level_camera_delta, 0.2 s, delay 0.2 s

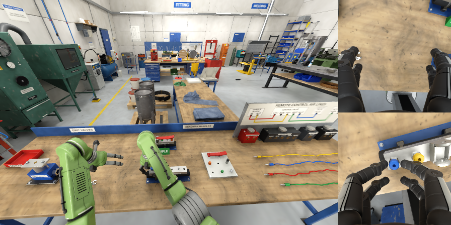R -104 638 370, 0 100 0, 99 0 -17, 22, tips 19 -19 147, 18 19 147, -18 19 147, -18 -19 146. L -338 577 375, 7 92 38, 98 -15 17, 126, tips 18 74 147, 18 -74 147, -18 -74 147, -18 74 147. Base. Camera 735, 0 54 84, 100 0 0

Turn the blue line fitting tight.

R500500500500501500479t500506500i500495500m500495500r500504500 L500500500 B500500500
